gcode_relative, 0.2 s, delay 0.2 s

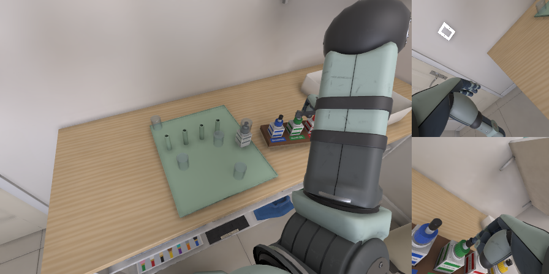R 370 -628 135, 28 -16 -95, 66 -68 31, 0, tips 18 37 68, 15 40 104, 5 37 63, -9 34 56. L 457 326 204, 0 0 -100, -100 0 0, 81, tips 13 10 103, 18 -89 104, 3 -89 105, -11 -90 102. Base. Head -33 48. Camera 119 -43 598, 56 -36 -75, -54 -84 0

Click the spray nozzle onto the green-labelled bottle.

T1 G91 G1 X1.6 Y0.7 Z0.2
T1 M100 (index) 0.0 1.1 1.2
